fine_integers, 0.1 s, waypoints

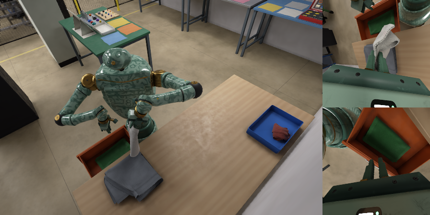R 291 -150 907, 0 -1 -100, 100 2 0, 13. L 421 75 1129, 5 -47 -88, -19 86 -47, 9. Base. Camera 1031 292 1975, -66 -4 -75, 1 100 -6
29131,-15022,90661,21943,22409,-43,1336,42094,7541,112852,3013,-30307,7688,891,0,0,0

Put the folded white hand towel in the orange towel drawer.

29061,-14971,90644,21930,22384,83,1336,42030,7579,112894,2965,-30330,7740,524,-2446,-2245,-1573
